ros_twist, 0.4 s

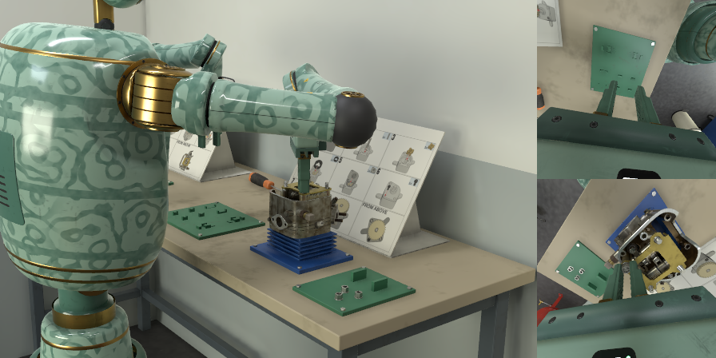R 422 -181 174, 1 0 -100, 52 85 1, 12. L 395 149 212, 0 1 -100, -100 0 0, 30. Base. Camera -551 -1405 606, 57 78 -26, 81 -58 1

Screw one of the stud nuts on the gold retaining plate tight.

right_twist: {linear: {x: 0.000, y: 0.000, z: 0.000}, angular: {x: 0.01, y: 0.00, z: -2.02}}
right_gripper: {position: 0.000}
left_twist: {linear: {x: 0.000, y: 0.000, z: 0.000}, angular: {x: 0.00, y: 0.00, z: 0.00}}
left_gripper: {position: 0.030}
cmd_vel: {linear: {x: 0.000, y: 0.000}, angular: {z: 0.000}}
